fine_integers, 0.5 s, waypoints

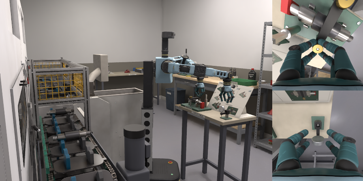R 578 -222 119, 3 2 -100, 47 -88 0, 46, tips 19 -31 131, 19 31 131, -19 31 131, -19 -31 131. L 428 174 83, 1 0 -100, -79 61 -1, 2, tips 19 8 129, 19 -10 130, -19 -9 130, -19 10 130. Base. Camera -54 -2251 568, -7 98 -18, 100 7 -1
57768,-22226,11862,-30376,-7508,-562,4615,1855,-3113,13125,1857,3122,13114,-1857,3118,13103,-1857,-3138,13056,42829,17422,8329,-13890,28144,-96,167,1947,801,12906,1857,-986,13023,-1857,-926,13028,-1857,987,13010,0,0,0

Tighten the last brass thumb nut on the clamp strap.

57691,-22234,11908,-30375,-7507,-573,4619,1855,-3096,13133,1857,3148,13144,-1857,3146,13133,-1857,-3100,13102,42695,17403,8498,-25091,18921,33,1850,1880,1685,13078,1857,-1770,13101,-1857,-1804,13126,-1857,1780,13097,-14,29,9
